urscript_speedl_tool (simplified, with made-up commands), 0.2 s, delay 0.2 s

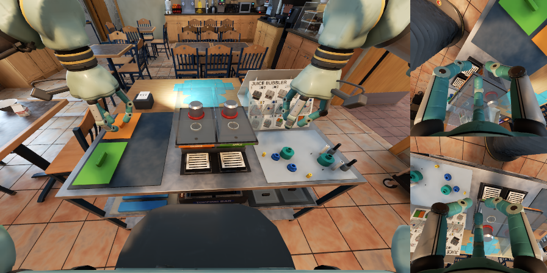R 251 250 304, 0 100 0, -96 0 27, 27, tips 0 -22 146, 19 11 147, -19 11 147. L -253 251 302, 0 100 1, -93 0 37, 30, tips 0 23 147, 20 -11 147, -20 -12 147. Base. Camera 616, 0 72 69, 100 0 0

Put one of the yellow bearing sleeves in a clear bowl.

right: speedl(in_tool([-0.002, -0.002, 0.001, 0.00, 0.00, 0.00]), a=5)
right: rq_move(205)
right: set_thumb([0.000, 0.000, 0.000])
right: set_index([0.000, 0.000, 0.000])
right: set_middle([0.000, 0.000, 0.000])
left: speedl(in_tool([-0.002, -0.002, 0.000, 0.00, 0.00, 0.00]), a=5)
left: rq_move(201)
left: set_thumb([0.000, 0.000, 0.000])
left: set_index([0.000, 0.000, 0.000])
left: set_middle([0.000, 0.000, 0.000])
set_base([0.026, -0.185, 0.55])
